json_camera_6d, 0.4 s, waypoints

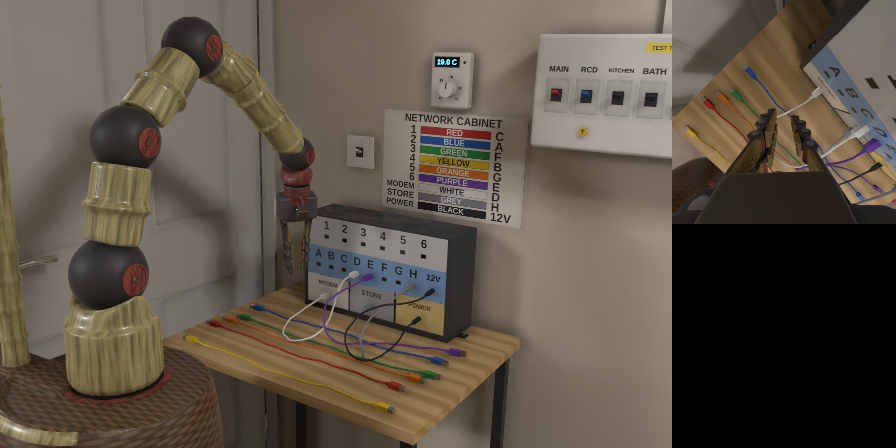R -97 95 1696, -2 93 37, 96 -8 26, 23. Camera 678, 1 -97 -25
{"arm": {"position": [-0.097, 0.095, 1.696], "rotation": [-0.272, -0.362, 0.892, 0.962, -0.081, 0.261], "gripper": 0.023}}

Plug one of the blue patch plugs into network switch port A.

{"arm": {"position": [-0.170, 0.143, 1.757], "rotation": [-0.689, -0.343, 0.638, 0.714, -0.174, 0.678], "gripper": 0.023}}
